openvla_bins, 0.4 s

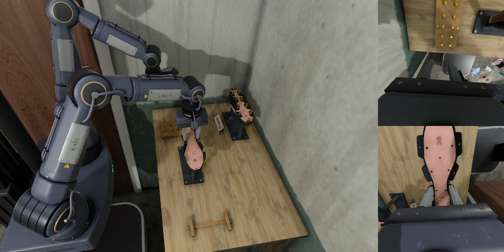R 8 39 947, -1 71 71, -98 13 -14, 39. L -143 -104 1087, -1 71 71, 16 70 -70, 35. Base. Camera 869, 1 -71 -71

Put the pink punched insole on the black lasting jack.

128 120 124 127 128 129 164 128 128 128 128 128 128 82 128 128 128
